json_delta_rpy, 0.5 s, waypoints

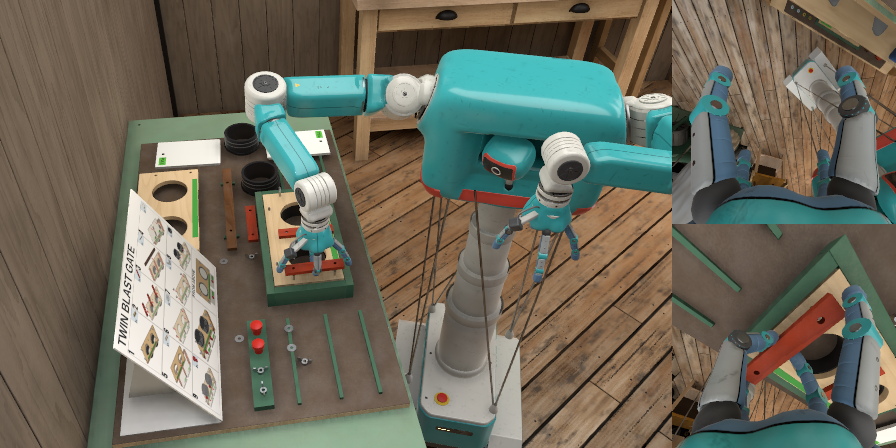R 361 -417 100, 0 -1 -100, -94 -35 0, 22, tips 0 -17 123, 78 0 121, 0 18 123, -77 0 121. L 419 27 295, 0 0 -100, 0 -100 0, 126, tips 0 73 123, 73 0 123, 0 -73 123, -73 0 123. Base. Camera 1358 -202 1135, -74 -12 -67, -19 98 2

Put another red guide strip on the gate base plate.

{"right": {"position": {"x": 0.4, "y": 0.7, "z": -12.4}, "grip": 0.06, "thumb": {"thumb_x": 0.0, "thumb_y": 5.6, "thumb_z": -2.3}, "index": {"index_x": -0.1, "index_y": 0.0, "index_z": 0.1}, "middle": {"middle_x": 0.0, "middle_y": -7.9, "middle_z": -3.9}, "ring": {"ring_x": 0.3, "ring_y": 0.0, "ring_z": 0.2}}, "left": {"position": {"x": -0.2, "y": 0.0, "z": 0.0}}}
